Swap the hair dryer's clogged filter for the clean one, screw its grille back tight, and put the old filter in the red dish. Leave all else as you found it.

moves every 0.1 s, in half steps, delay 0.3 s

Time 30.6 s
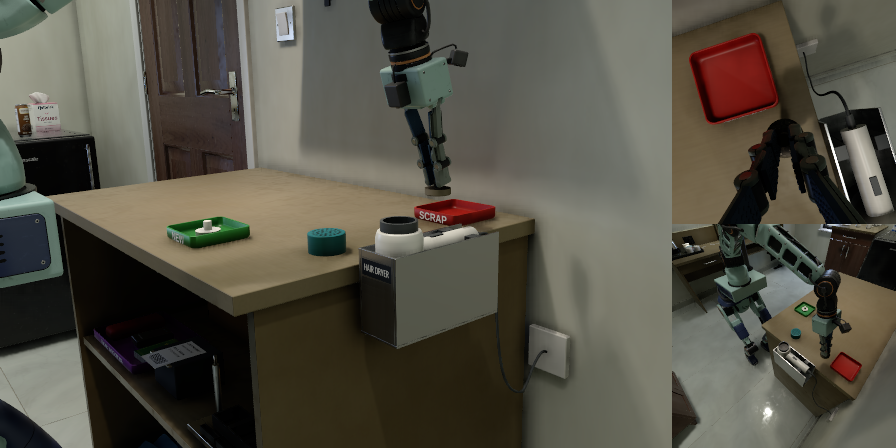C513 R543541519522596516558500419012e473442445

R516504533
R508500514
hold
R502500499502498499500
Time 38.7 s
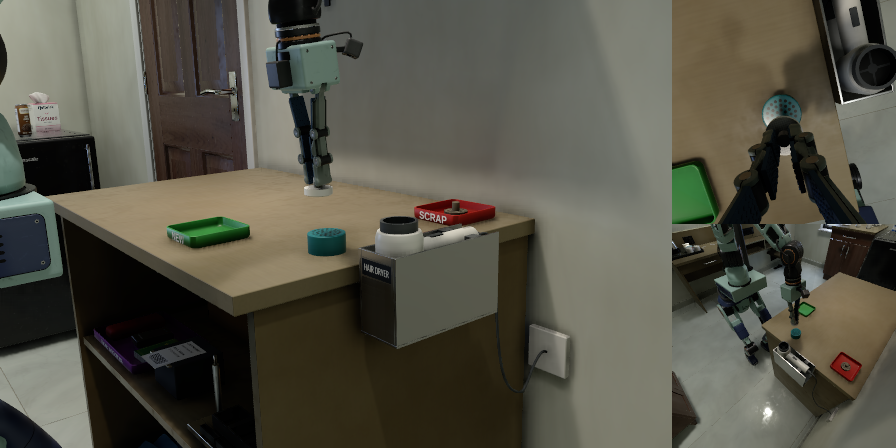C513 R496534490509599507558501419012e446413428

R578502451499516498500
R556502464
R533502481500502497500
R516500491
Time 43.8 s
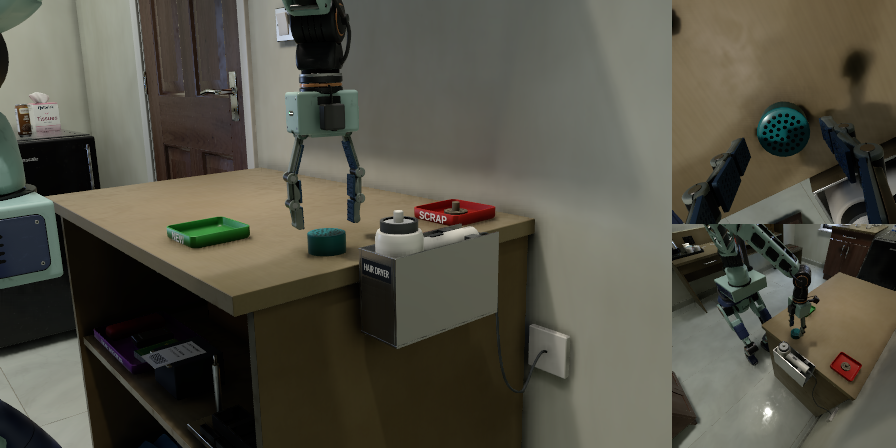C513 R496553494500600499592501538078e469431427

hold
hold
R499498498500500500460
R500500500500500500460
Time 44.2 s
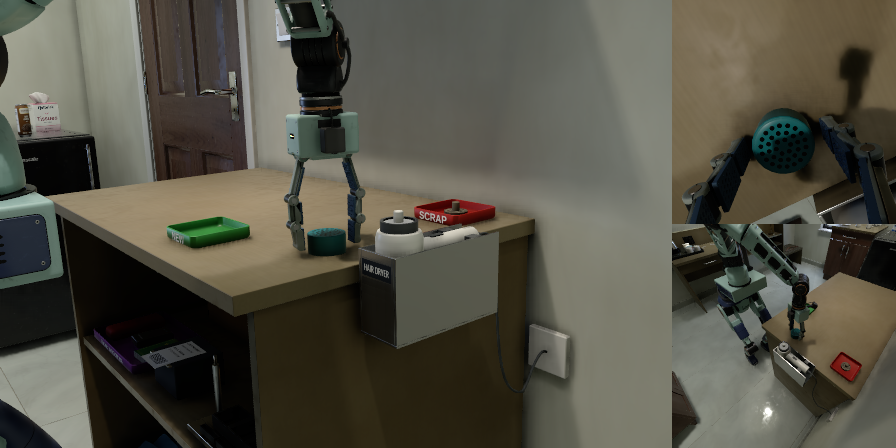C513 R496559494500600500592500538078e471435429

R500500500500500500460
R500500500500500500460
R500500500500500500460
R500500500500500500490
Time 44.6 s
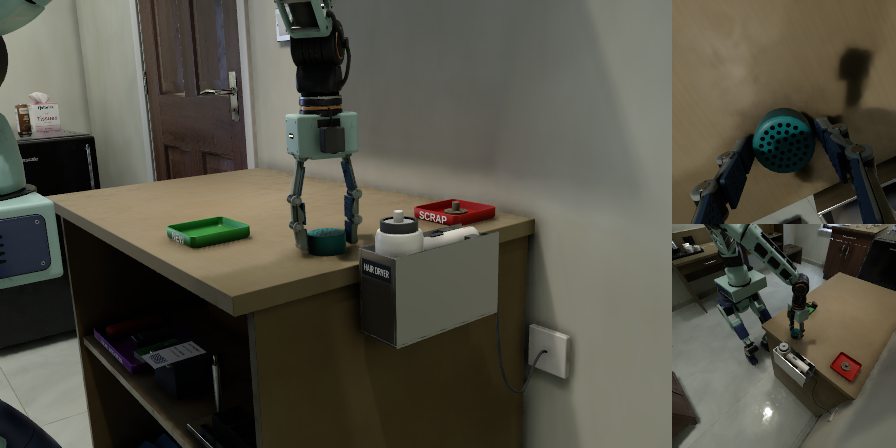C513 R496559494500600500592500538059e471434429

R500500500500500500490
R500500500500500500490
hold
hold
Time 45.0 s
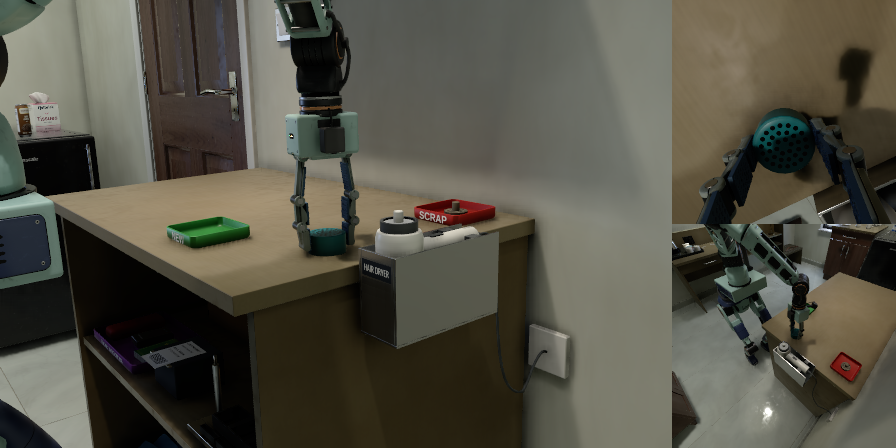C513 R496559494500600500592500538058e471434429

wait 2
R500490500
R500474500500496500500e496492488
R500452500500478500500
R502436499500456500500
R507428493498432501500
R513428483498414501500
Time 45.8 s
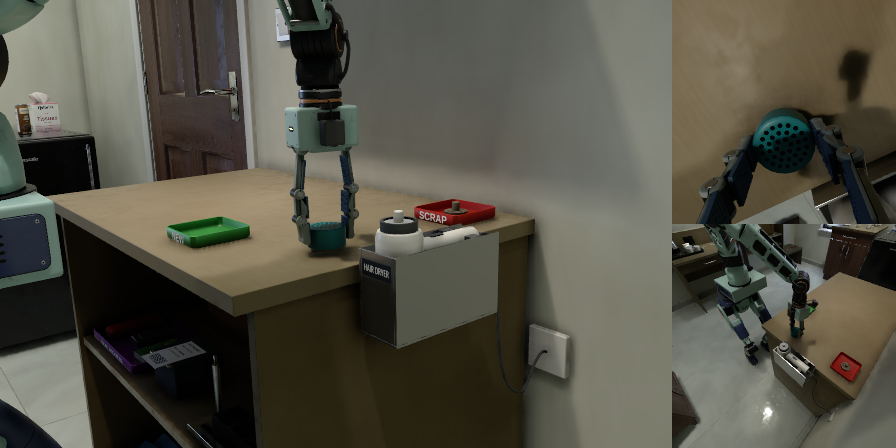C513 R496555494500600500591500541058e471433428

R523446471500408503500e506508444
R532462459500404503500e514518438
R538478453500406503500e515526439
R538486450500408500500e515528442
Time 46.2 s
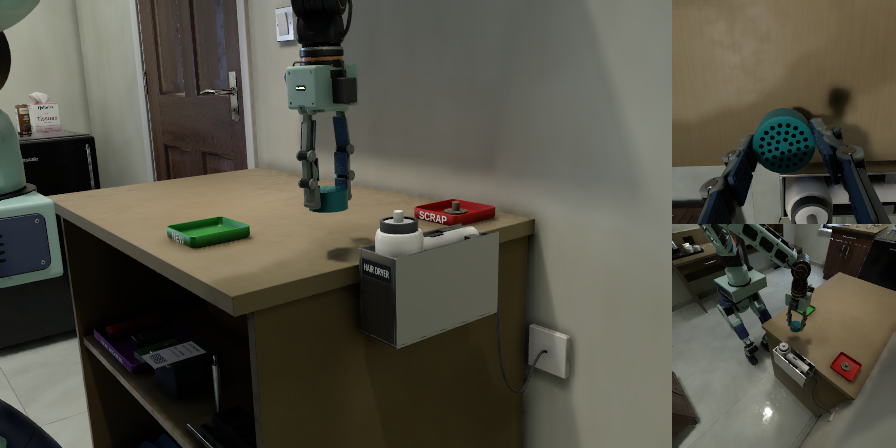C513 R499539491500600500549500587058e469430417

R542492445500404500500
R543496444500404500500
R545498443500412500500
R542498445500426500500
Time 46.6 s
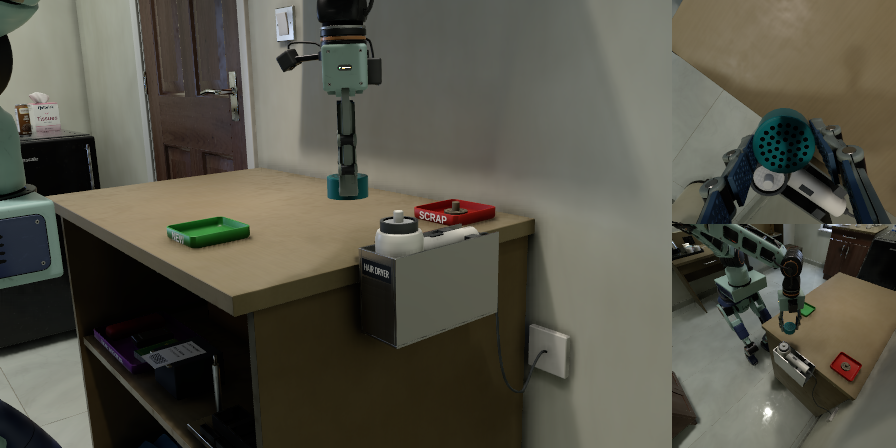C513 R506535481500600500491500600058e471435407

R533498456498450501500e505526466
R520500473499472498500
R509500489499488498500
hold
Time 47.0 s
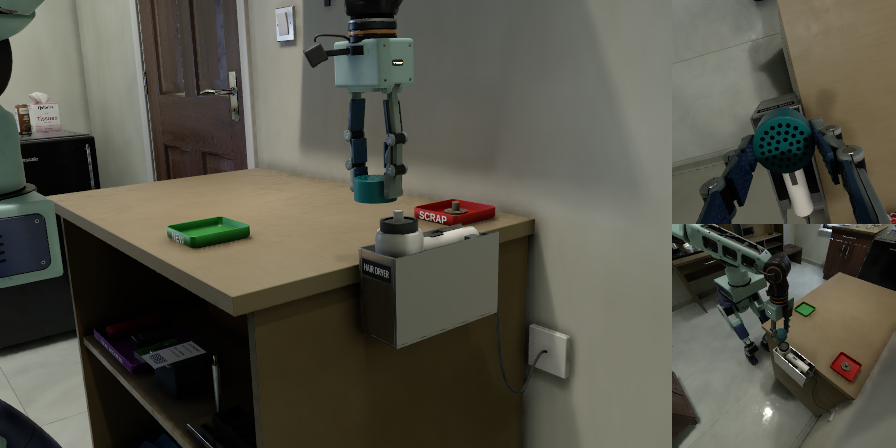C513 R516535468499600501434499575058e474443394

hold
hold
R504504505507500493500
R508508511514500485500
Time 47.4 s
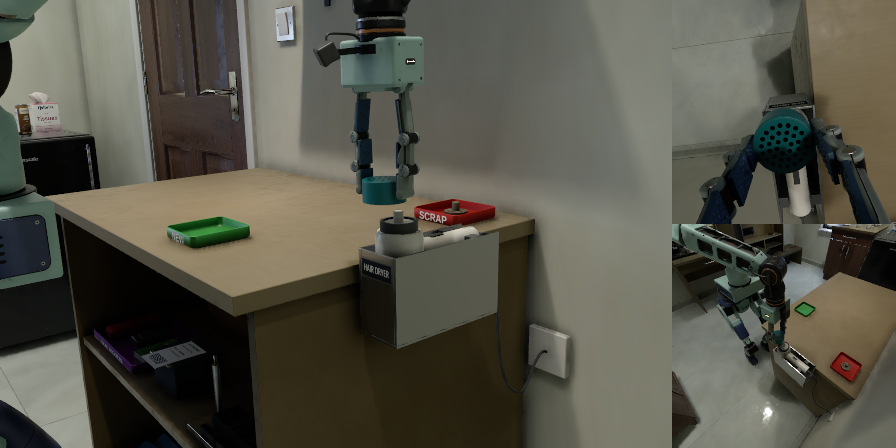C513 R517535467500600500430500571058e474443393

R509514513519500481500
R512522513520500480500
R510526510515500487500
R507526507510500493500
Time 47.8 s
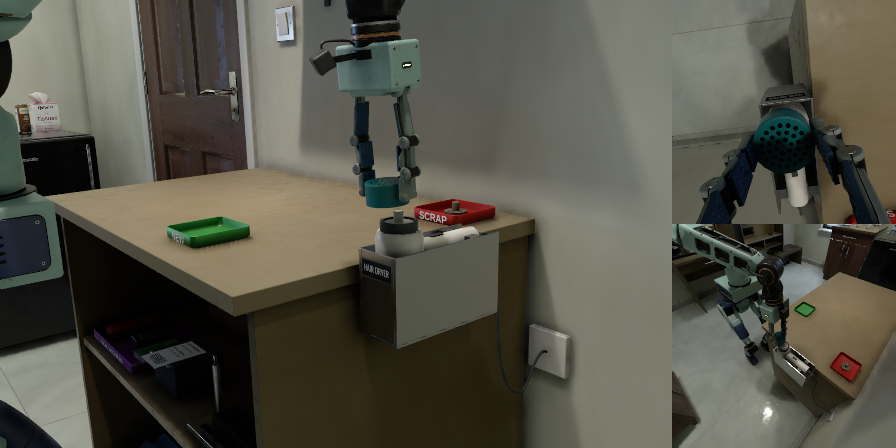C513 R518536469507600506430500571058e472443391

R504522505
R502516503
R506508505
R511504509497500502500
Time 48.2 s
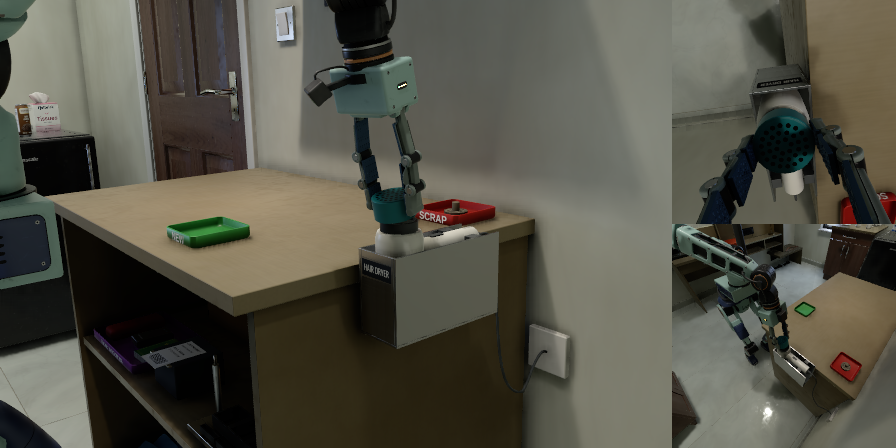C513 R520542471516597516430499572058e471444386

R509502509490500507500
R507500507485500513500
R506502505481500519500e532524548
R505504504483500517500
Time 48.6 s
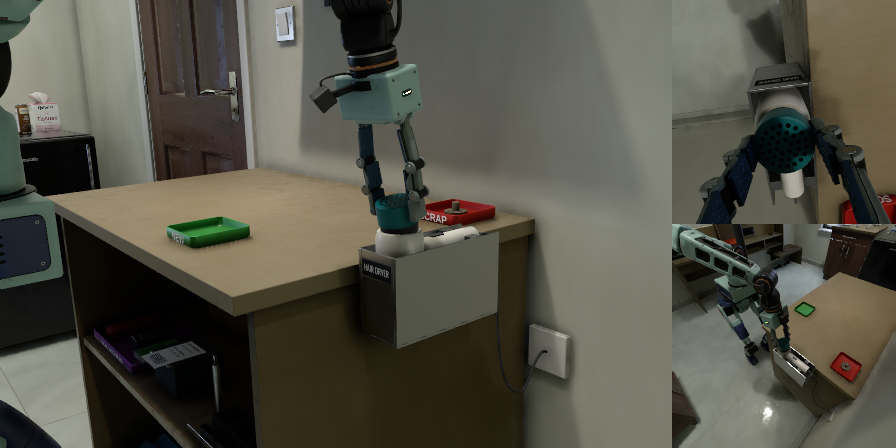C513 R521543472514598514430500572058e472445387

R501508502488500511500
R498508501494500505500
hold
R499504498498500501500
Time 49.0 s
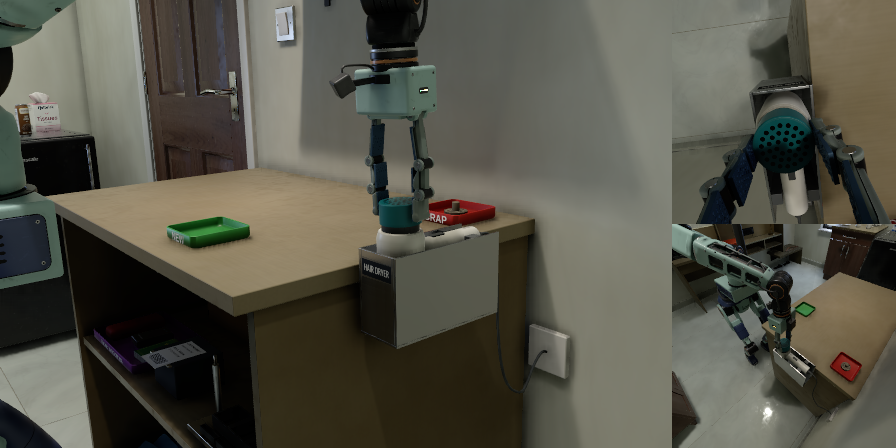C513 R522544473501600501430500571058e479450399

hold
hold
R499504498500522500500
R499504498500548500500
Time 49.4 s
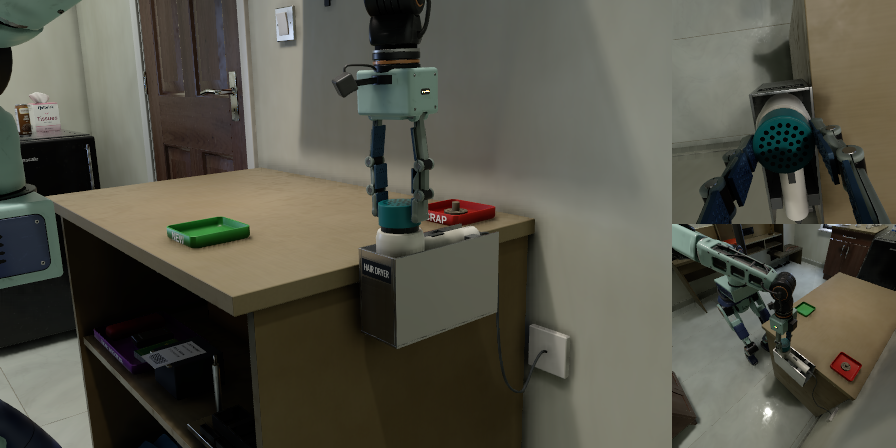C513 R522544473500600500430500571058e479450400

R499506498500580500500
R499506498500604500500e491476519
R499506498500618500500
R499506498500618500500
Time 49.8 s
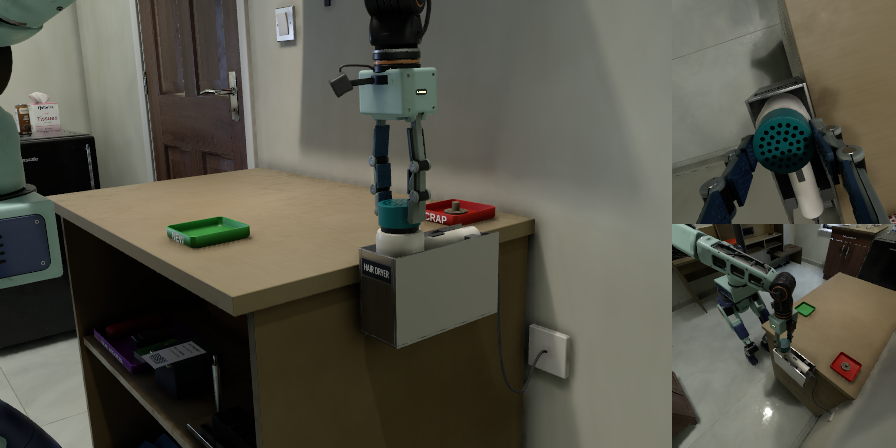C513 R522544473500600501449500586058e479449400

R499506498500620500500e489474525
R499506498500622500500
R499506498500620500500
R497504500500618500500e485474531
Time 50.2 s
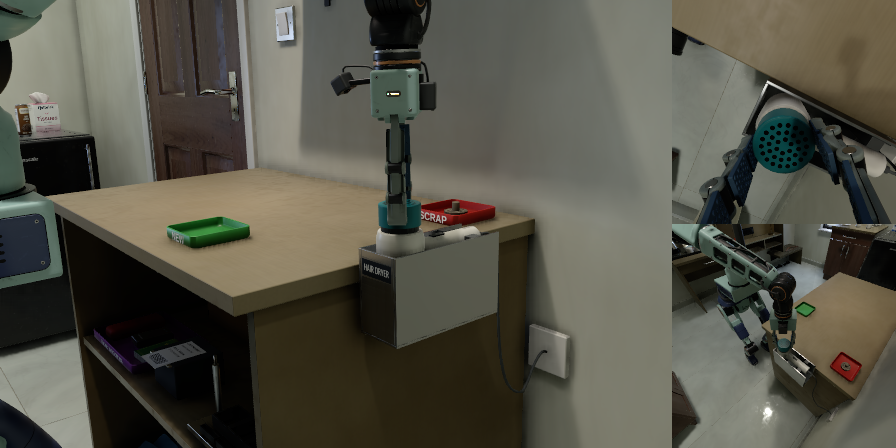C513 R522544473500600501531499595058e476442405

R498504501500620500500
R499504498500620500500
R499504498500620500500e486480532
R499504498500618500500
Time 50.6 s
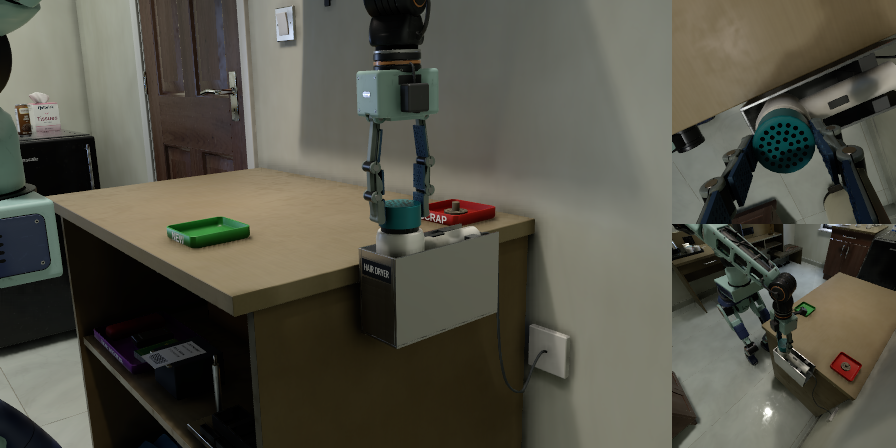C513 R522544473500600501593500536058e473436410

R499504498500620500500
R500504500499616498500
R500504500499618498500e486486532
R499504498500620500500
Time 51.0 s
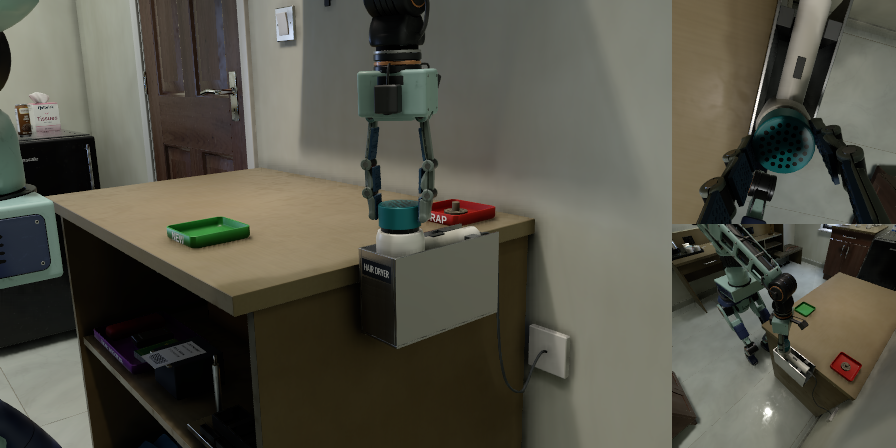C513 R522544473500600501587500451058e469431417

R499504498500618500500
R499504498499618498500
R499504498499618498500
R499504498500620500500e488492531
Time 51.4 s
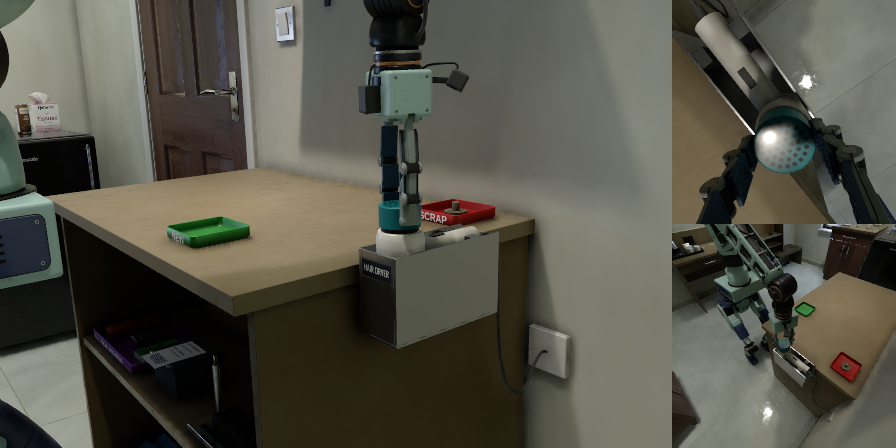C513 R522545473500600501507501400058e465427426

R499504498500616500500
R499504498500618500500
R499504498497616500500
R499504498498620501500e488498531
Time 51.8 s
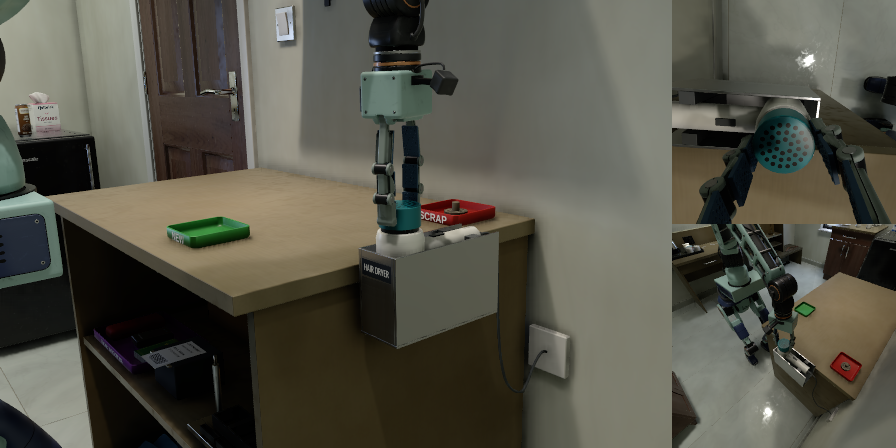C513 R522545473500600501427501432058e461425433

R499504498500618500500
R499504498500618500500
R499504498500618500500
R499504498500610500500
